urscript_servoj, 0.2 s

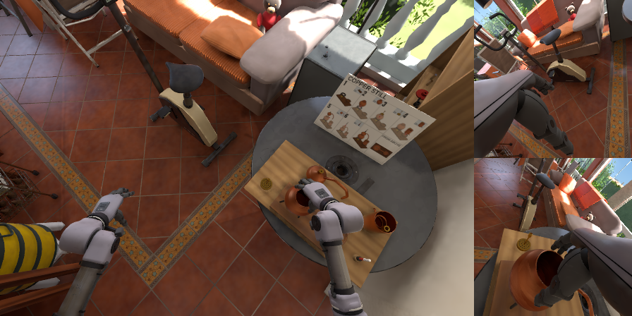R joints -23 9 116 16 -56 -14, 345 -278 969, 0 0 -100, 96 26 0, 90, tips 15 -5 124, 25 100 126, 5 100 125, -15 96 122, -38 92 108. L joints -30 35 113 19 -44 18, 340 411 985, 0 0 -100, -100 0 0, 96, tips 15 12 123, 26 -105 124, 5 -106 125, -16 -106 122, -40 -102 103. Torso joints 690. Base. Camera 216 -3 1777, 36 -2 -93, -5 -100 0
servoj([-0.4062, 0.1513, 2.0286, 0.2860, -0.9835, -0.2418]) # right
rq_move(15) # right
set_thumb([0.015, -0.005, 0.124]) # right
set_index([0.025, 0.100, 0.126]) # right
set_middle([0.005, 0.100, 0.125]) # right
set_ring([-0.015, 0.096, 0.122]) # right
set_little([-0.038, 0.092, 0.108]) # right
servoj([-0.5219, 0.6033, 1.9657, 0.3291, -0.7604, 0.3221]) # left
rq_move(0) # left
set_thumb([0.015, 0.012, 0.123]) # left
set_index([0.026, -0.105, 0.124]) # left
set_middle([0.005, -0.106, 0.125]) # left
set_ring([-0.016, -0.106, 0.122]) # left
set_little([-0.040, -0.102, 0.103]) # left
set_torso([0.690])
set_base([0.000, 0.000, 0.0000])

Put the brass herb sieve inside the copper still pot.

servoj([-0.4066, 0.1519, 2.0319, 0.2858, -0.9860, -0.2405]) # right
set_thumb([0.015, -0.006, 0.124]) # right
set_index([0.025, 0.099, 0.126]) # right
set_middle([0.005, 0.099, 0.125]) # right
set_ring([-0.015, 0.097, 0.122]) # right
set_little([-0.039, 0.096, 0.106]) # right
set_base([0.000, 0.000, -0.0001])
